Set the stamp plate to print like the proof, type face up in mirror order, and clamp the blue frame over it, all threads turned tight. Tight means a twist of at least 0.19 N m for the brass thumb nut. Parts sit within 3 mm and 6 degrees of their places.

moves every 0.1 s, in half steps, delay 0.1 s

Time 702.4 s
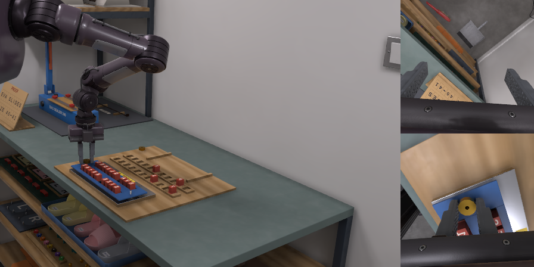C517 R411657651500600500596500526024e468556613 L276578704500600500401500513110e235490643

R499500499500610500500e499504501
R499500499500608500500
R499500499500608500500
R499500499500610500500
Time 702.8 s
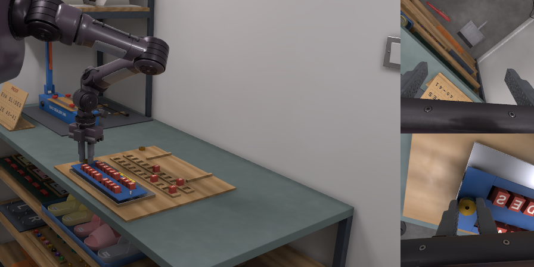C517 R411657651500600500584500446024e467557613 L276578704500600500401500513110e235490643

R499500499500608500500
R499500499500608500500
R499500499500608500500
R499500499500610500500e499504501
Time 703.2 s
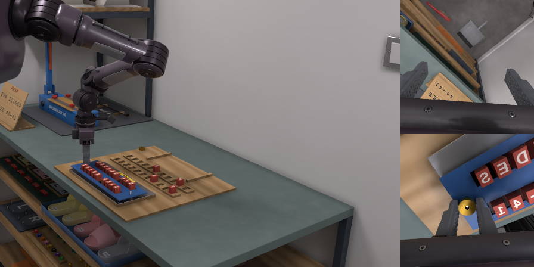C517 R411657651500600500516500401024e467559611 L276578704500600500401500513110e235490643

R497500500500608500500
R499500499500608500500
R499500499500608500500
R500500500500608500500
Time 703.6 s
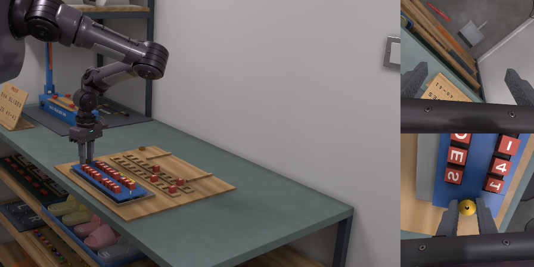C517 R411657651500600500438500422024e467560610 L276578704500600500401500513110e235490643

R500500500500608500500
R500500500500610500500
R500500500500610500500e497506500
R500500500500606500500
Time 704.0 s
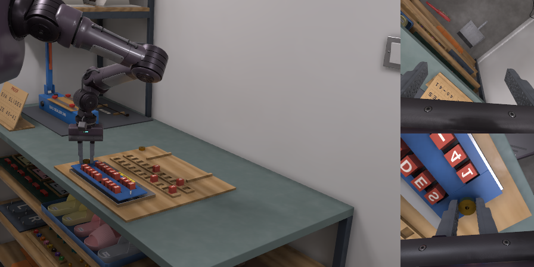C517 R411657651500600500400500494024e466562608 L276578704500600500401500513110e235490643

R500500500500592500500
R500500500500574500500
R500500500500542500500
R500500500500514500500
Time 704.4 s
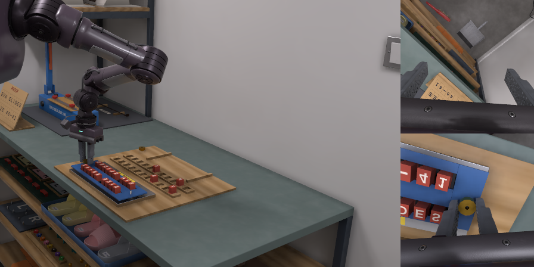C517 R411657651500600500416500554024e466563607 L276578704500600500401500513110e235490643

hold
hold
R500500500500498500510
R500500500500498500507
hold
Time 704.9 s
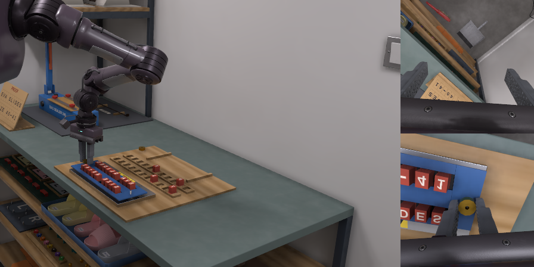C517 R411657651500600500417500556024e466563607 L276578704500600500401500513110e235490643

hold
R500500497500484500500
R499500496500456500500
R499500496500428500500
